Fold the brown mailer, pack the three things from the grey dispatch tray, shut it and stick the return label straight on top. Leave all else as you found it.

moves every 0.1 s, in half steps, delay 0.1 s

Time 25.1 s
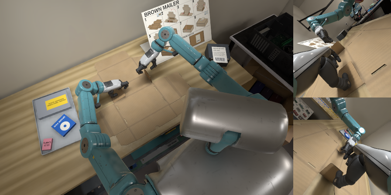C560 R494701406492600496415491449029t516517607i516577607m506544574e568675380 L459721387529594518420534451028t516483606i516423608m506456574e443681302

R578510448 L495488496494500510500
R577514441 L486462492489500518500t501502501
R572518433499500498500 L475436485487500521500
R565526428500500496500 L465428479485500522500
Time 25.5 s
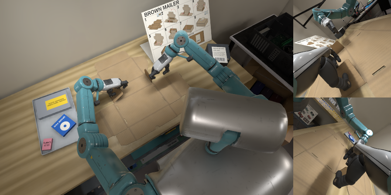C560 R511703395492600497415492449029t516517607i516577607m506544574e586685379 L457717385520597512417524450029t516484607i516423608m506456574e441679302

R555534424500498496500 L455426475488500519500t500499500
R550538423500498496500 L454430469492500514500
R546540420500500493500 L472458444495500507500e452492454
R546540420500500493500 L493488416e445524421
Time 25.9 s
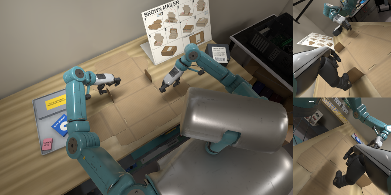C560 R523710380496600498414495448029t516517607i516577607m506544574e601693373 L448702379508600505415510448028t516483607i516423608m506456574e435671300

R544540421501500495500 L505508400
R543536427501500495500 L509508400
R528524453 L516514403
L522522406
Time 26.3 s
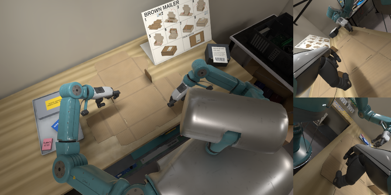C560 R532717364500600500414500449029t516517607i516577607m506544574e614697366 L449703358507600505415508448028t516483607i516423608m506456574e425677282

R500502500 L527528411
L532530412
L535532413
L535534413
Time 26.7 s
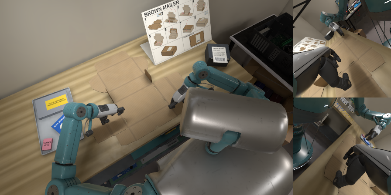C560 R533718363500600499414500449029t516517607i516577607m506544574e616697365 L455708340507600505415509448028t516483607i516423608m506456574e421682263

L536534414e491492413
L534530420
L521518449
hold
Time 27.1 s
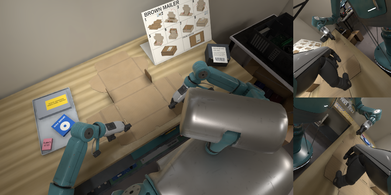C560 R533718363500600499414500449029t516517607i516577607m506544574e615697365 L462715322507600505415509448028t516483607i516423608m506456574e419681244

L502502499
hold
L500500500
R500514500 L497516499499500503500
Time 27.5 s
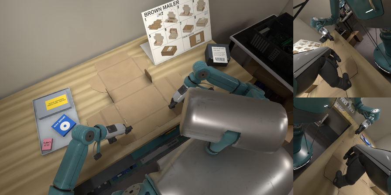C560 R533718363500600499414500449029t516517607i516577607m506544574e615697365 L463715322508600504415509448028t516483607i516423608m506456574e419680242

R500536500 L497546499495500507500
R499546498 L500560500493500508500
R500538500 L501548502
R500524500 L503528501
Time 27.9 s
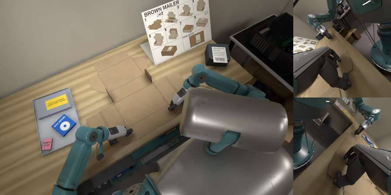C560 R533725363500600499414500449029t516517607i516577607m506544574e616699363 L463724322504600501415504448028t516483607i516423608m506456574e420683243

Rt500501500 L505512501
Rt501500500 L507506505
Ri500499501 L510506506i500498501
L510502506505502493500
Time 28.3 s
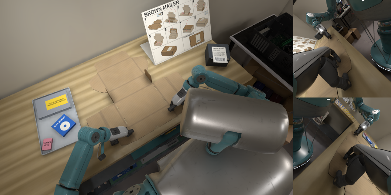C560 R533725363500600500414500449028t516517606i516577607m506544574e617699362 L464726322503600502415504448027t516483607i517426606m506456574e421684243

L505498501511502480500i499496502
L503492501516500472500i499498501
Rt500500501 L501486502517500469500t500499499i499500500
L501482502516500472500i500501500
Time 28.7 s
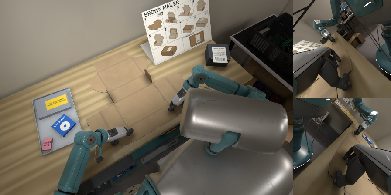C560 R533725363500600500414500449028t516517606i516577607m506544574e617699362 L464724322517598510416519450030t516485608i516422608m506456574e422685240

L501478502513500479500t499498498i500501499
Ri500500501 L505476504508500486500t499497498
L510472506
L515468510
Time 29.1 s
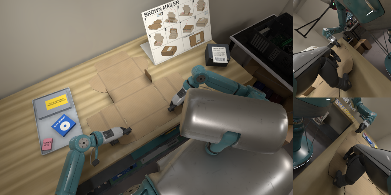C560 R533725363500600500414500449028t516517607i516577607m506544574e617699362 L465720323529594517419534452030t516484607i516423607m506456574e423684235

Rt499500500i500500502 L520466511
L521468513t499498499
L525470515
L532474519
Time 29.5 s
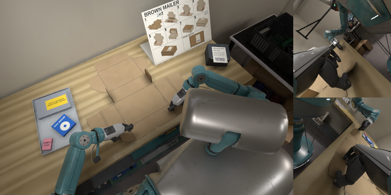C560 R533725363500600500414500449028t516517607i516576607m506544574e617699362 L468713324529594517419534452028t516483606i516423607m506456574e422683237

Ri500502502 L535480521
L536488523
L536494523
Ri499502502 L533494520t500501500
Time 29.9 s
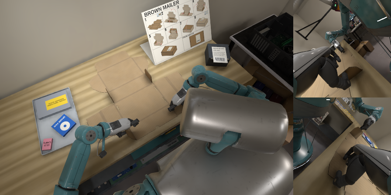C560 R533725363500600500414499449028t516517607i516576607m506544574e617699362 L474709329529594517419534452027t515481606i516423607m506456574e422685243

Rt500499500 L533496520t501501500
L533504520t501502500
L534512519
Ri499503502 L533522520
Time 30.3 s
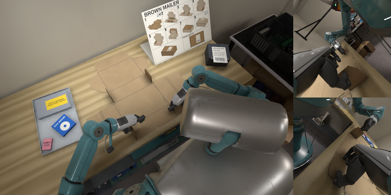C560 R533725363499600500414499449028t516517607i516576607m506544574e617699362 L481709333530594517419534452028t516482606i516423607m506456574e423688250

L533534520t500501500
R504506500 L528544516
R506492503 L519544512t500501500
R517482509498500504500i499503501 L511542507t500501500
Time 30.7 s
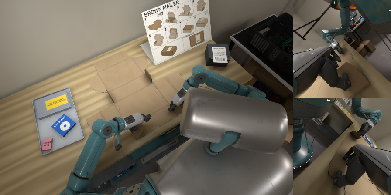C560 R533725364500600499414500449029t516517607i516577608m506544574e617699362 L488716336530594517419534452028t516483606i516423607m506456574e427693254

R530476515494500513500 L506538503
R531482517492500514500t500501500i500499499 L503530501
Ri500498499 Lt500501500
R502500503 L500514500
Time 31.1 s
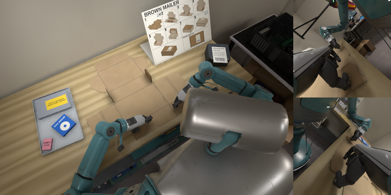C560 R538721366493600495415491449029t516517607i516579609m506544574e623696361 L489721337529594518419534452028t516482606i516423607m506456574e429696254

Ri500499499
Lt501503501
R501504502
R501520502504500495500
R501536502506500490500 Lt500504501
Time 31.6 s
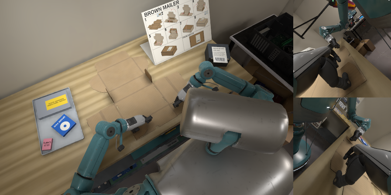C560 R538721366493600495415491449028t516517607i516577607m506544574e624696361 L488722337529594518419534452027t516482606i516423607m506456574e429696254

R497528499
R494510497
R491504496
R488504495498500501500
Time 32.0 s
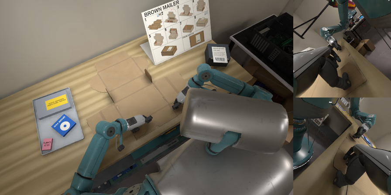C560 R538726366497600498414496449027t516517607i516576606m506544574e623697361 L489721337529594518419534452028t516482607i516423607m506456574e429696254

R491498496492500514500t500499500i499502502 Lt500504500
R495494496485498525500
R499488498483498531500t500501499
R497484499483500531500t500502499i500500499
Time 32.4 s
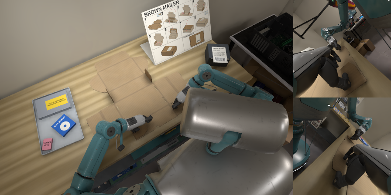C560 R537725365488599493415486449030t516515607i516577608m506544574e624698359 L489721337529594517419533452028t516483607i516423607m506456574e429696254

R497480499486500524500t500503499 Lt500504500
R496478498488500516500
R491474496493500508500t500503499
R487472494
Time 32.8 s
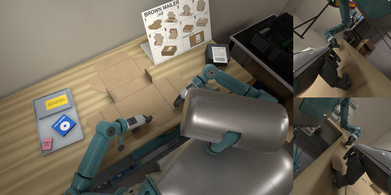C560 R536721365472595483419468451030t516516607i516577607m506544574e628699355 L489721337529594518419533452028t516483607i516423607m506456574e429696254

R483468491t500503499 L500514500
R480468489
R476470486t499503499 Lt501504500
R472474484
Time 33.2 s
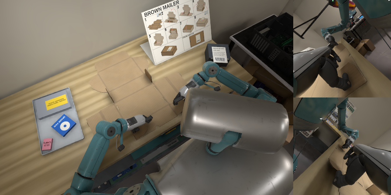C560 R534714364471594483419466451028t517517607i516577607m506544574e626698358 L489721337528594517419533452028t516483607i516423607m506456574e429696254

R467478482
R463484480
R463490480t499500500
R466492481t500499500
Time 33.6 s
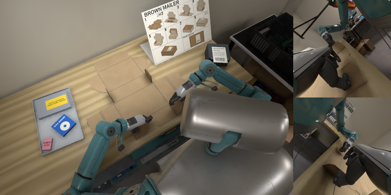C560 R528709361471594482419466451026t516519606i516577607m506544574e621699361 L489721337529594518419534452028t516483607i516423607m506456574e429696254

R466496481
R466500481t500499500
R466508481t500499500
R467518482t500499500 L500510500499500498500
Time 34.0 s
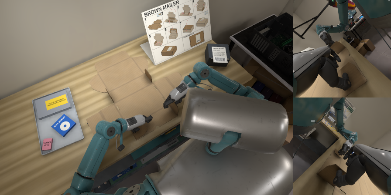C560 R521708356471594482420466451027t516518606i516577607m506544574e614701362 L489721337529594518419533452028t516483607i516423607m506456574e429696254

R467530482t500498500 L495490496493500508500
R468540481 L486462492489500518500
R476544486 L476436486487500521500
R486542492t500499500 L467428480487500521500t500500499
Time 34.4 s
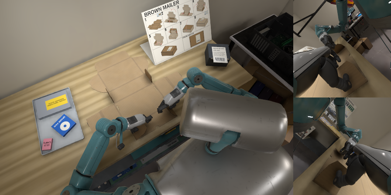C560 R514714352471594482420466451028t516517606i516577607m506544574e609705360 L487718336522597513417526450031t517486607i516423607m506456574e427693257

R493540495 L458426476488500519500t499498499
R496536498 L452432481490500515500t499497499
R497522499 L458460520493500511500
R500510500501500497500 L466490566495500507500
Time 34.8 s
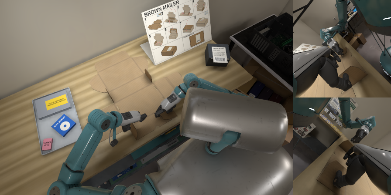C560 R512721351471594482420466451028t516517606i516577607m506544574e609707357 L478703331508600505415510448029t516484607i516423607m506456574e421683261

R505488504506500490500 L472506590495500507500
R514460508511500482500 L473510592495500507500e519486577
R524434514513500479500 L479524584497500506500
R534428519514500476500 L486546571499500505500
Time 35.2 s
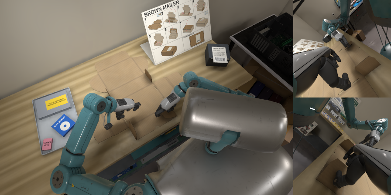C560 R514718352477596487417474450029t516517607i516577607m506544574e607705361 L471703347503600501414503448028t516483606i516423607m506456574e423680275

R543428526511500480500 L498570548500500504500
R549432532507500484500t500501500 L506580522
R547456554 L508556507
R541484575 L503524501
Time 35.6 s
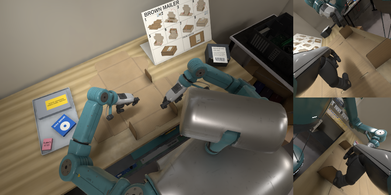C560 R523703358491600495415490449029t516517607i516577607m506544574e606694371 L470715358501600499414500448028t516483606i516423607m506456574e428684282

R540502588
R540510588
R540522585
R543534582
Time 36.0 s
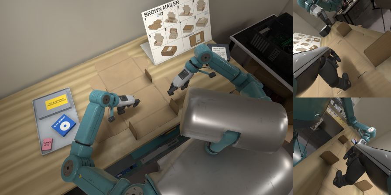C560 R531702375492600495415491449028t516517607i516577607m506544574e613689373 L470718358500600500414500448028t516483606i516423607m506456574e429685281

R541546575
R538554570
R536560567
R535556561
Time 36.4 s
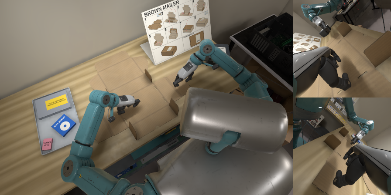C560 R539711391492600494415490449028t516517607i516577607m506544574e617689372 L470718358500600500414500448028t516483606i516423607m506456574e429685281

R524536537
R508514514
hold
hold
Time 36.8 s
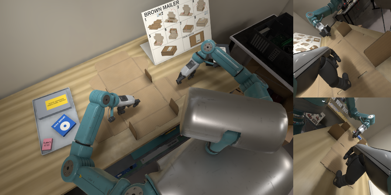C560 R544719400492600495415491449028t516517607i516577607m506544574e617689371 L470718358500600500414500448028t516483606i516423607m506456574e429685281

hold
R500516500504500495500 L500524500
R500532500506500490500 L500546500
R499536498 L500546500
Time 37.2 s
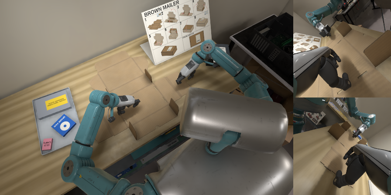C560 R544720400494600496415493449028t516517607i516577607m506544574e617689371 L470720358500600500414500448028t516483606i516423607m506456574e429686281

R499532498 L500532500
R498520497 L500516500
R494508497
R490504494i500500501 Li500500501
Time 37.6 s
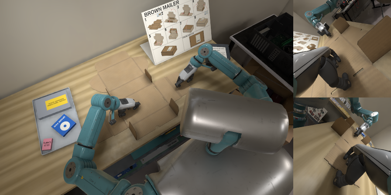C560 R544726399497600498414496448028t516517607i516577607m506544574e616691370 L470725358500600501414500448028t516483606i516423607m506456574e430688280

R487502494498500501500
R491498496494500513500t501499500i500501502
R495494499485500525500 Lt500501500
R497488499481500532500t500501499
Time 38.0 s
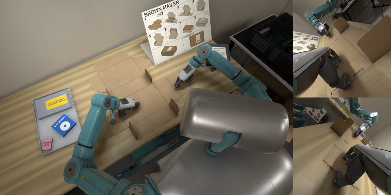C560 R543725399494600496414492449029t516516607i516576608m506544574e616691370 L470725358500600500414500448028t516483606i516423607m506456574e430688280

R497482499483500531500t500502499
R497480499486500524500i500500499
R496478498491500517500t500503498
R492474493493498508500 Lt500501501i499499502
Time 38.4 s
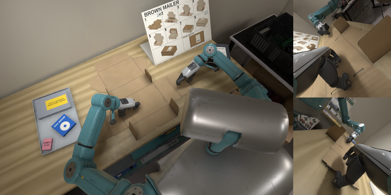C560 R543722399474595485418470451030t517515607i516577608m506544574e617694368 L470725358500600500414500448028t516483606i516424607m506456574e430688280

R486470492t499504498
R481466490
R477466488
R473466486t499502499
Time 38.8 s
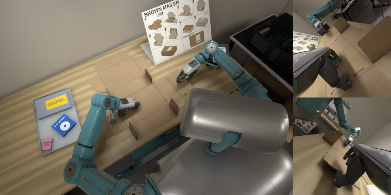C560 R541716398471594482419466451028t517517606i516577607m506544574e617693368 L470725358500600501414500448028t516483607i516424608m506456574e430688280

R470470485
R467476482
R464482482 Li500498501
R463488480t499500500 Lt500499500
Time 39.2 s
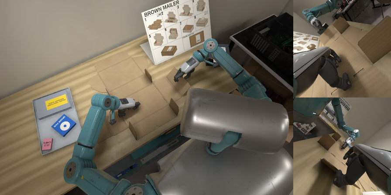C560 R537709395471594482419466452027t516518606i516577607m506544574e615692370 L470725358500600501414500448028t516484607i516424608m506456574e430688280

R463498480 Li500497501
R473524486 Li499497501
R483548491t500499500
R488534495 Lt499501500
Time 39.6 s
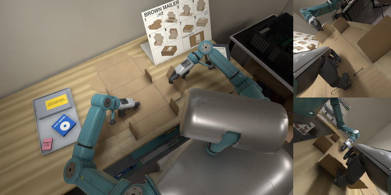C560 R530709391471594482420466451027t516518606i516577607m506544574e612694370 L470725358500600501414501448028t516483607i516423607m506456574e430688280

R488498495t500499500
R484472493
R480462489 Lt500501500
R474460487
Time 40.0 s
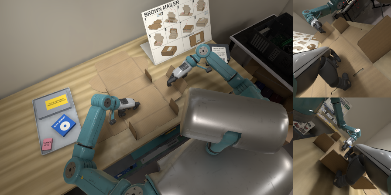C560 R528711389471594482420466452028t516517607i516577607m506544574e610695369 L470725358500600501414501448028t516483606i516423607m506456574e430688280

R470460485
R466462481
R468468484
R498484501504500495500
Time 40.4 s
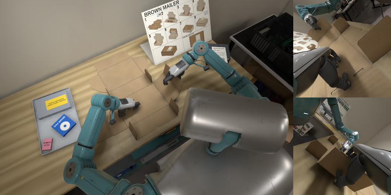C560 R522703386471594482420466451028t516517607i516577607m506544574e606693372 L470725358500600501414500448028t516483606i516423607m506456574e430688280

R534498522506500490500 L499508498
R561508537511502482500 L487478489i499498502
R568506541514500476500 L467448480
R552478530514500476500 L442450464i500501500
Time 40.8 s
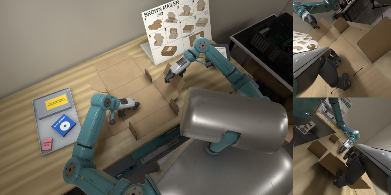C560 R527701389478597486417474451028t516517607i516577607m506544574e609690374 L469724357500600500414500448029t516483607i516422608m506456574e429687279

R523454512511500480500 L424478452501502497500i500502499
R471464482508500486500 L413500446
R428488459506500490500 L412506445501500497500i500501499
R408516449504500491500 L412508445
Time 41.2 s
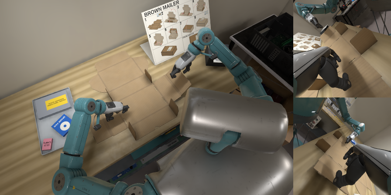C560 R532695392492600495415490449028t516517606i516577607m506544574e608683378 L455717348501600501414502449029t516483607i516423608m506456574e423683269

R409538451505500493500 L412506445e478478439
R420562458504500495500 L413506446499500498500
R430576467502500496500 L420504449501500497500
R435586471502500496500 L449504467
